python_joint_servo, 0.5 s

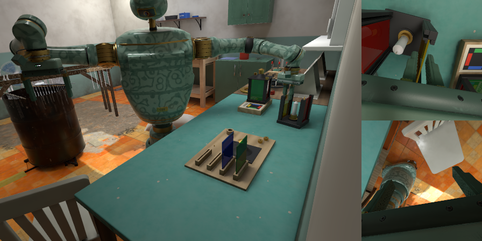R joints 119 77 -91 112 152 -134 87, 403 -395 293, 0 0 -100, 0 -100 0, 110. L joints 101 110 -100 96 119 -100 -43, 265 640 130, 0 0 -100, -86 -51 0, 16. Torso joints 304. Base. Camera 1161 -57 477, -90 14 -41, 17 98 -6
right.servo_j([2.072, 1.341, -1.581, 1.962, 2.647, -2.342, 1.519])
right.gripper.move(0.110)
left.servo_j([1.769, 1.918, -1.741, 1.675, 2.081, -1.744, -0.743])
left.gripper.move(0.016)
torso.move(0.304)
base.move(0.000, 0.000, 0.000)

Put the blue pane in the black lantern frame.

right.servo_j([2.075, 1.341, -1.581, 1.961, 2.651, -2.345, 1.521])
left.servo_j([1.784, 1.920, -1.651, 1.702, 2.154, -1.888, -0.654])
